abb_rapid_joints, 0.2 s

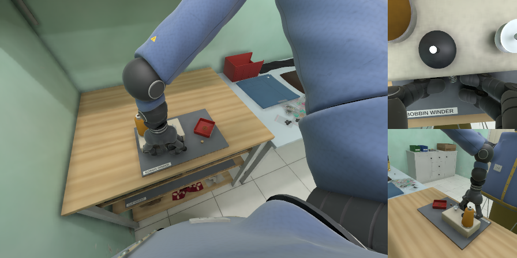R joints 118 12 -113 139 -61 2 -56, 456 24 15, 8 1 -100, -2 -100 -1, 22, tips 0 -23 158, 15 22 160, -15 21 160. Torso joints 515. Camera 130 -20 546, 61 -14 -78, -23 -97 0
MoveAbsJ [118.2,11.8,-113.4,139.2,-60.7,1.5,-55.8], vmax, fine, tool0;
g_MoveTo 21.7;
Set_thumb [0.0,-22.7,158.4];
Set_index [15.2,21.6,160.3];
Set_middle [-15.2,21.3,160.1];
Set_torso [515.4];

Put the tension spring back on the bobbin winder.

MoveAbsJ [117.9,11.8,-113.4,139.2,-60.8,1.3,-55.7], vmax, fine, tool0;
g_MoveTo 21.8;
Set_thumb [0.0,-22.3,158.0];
Set_index [15.2,21.3,160.0];
Set_middle [-15.2,21.2,160.2];
